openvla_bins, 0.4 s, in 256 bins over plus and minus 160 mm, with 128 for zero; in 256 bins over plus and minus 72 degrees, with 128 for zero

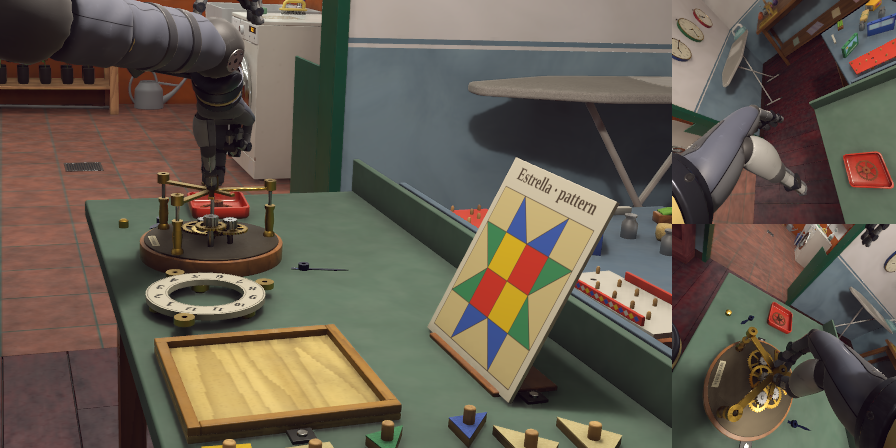R -172 -65 1326, -4 95 32, -1 -32 95, 7, tips 15 35 124, 24 57 125, 7 58 125, -10 43 56, -22 42 51. L -181 -344 1589, -5 96 28, -83 12 -55, 96, tips 15 12 123, 21 -106 124, 4 -106 125, -13 -107 122, -28 -104 102. Base. Camera 1230, 5 -96 -28

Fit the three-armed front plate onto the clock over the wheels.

127 142 132 128 128 128 0 128 128 128 128 128 128 128 128 128 128 128 128 128 128 128 128 128 128 128 128 128 255 128 128 128 128 128 128 128 128 128 128 128 128 128 128 128 128 128 128
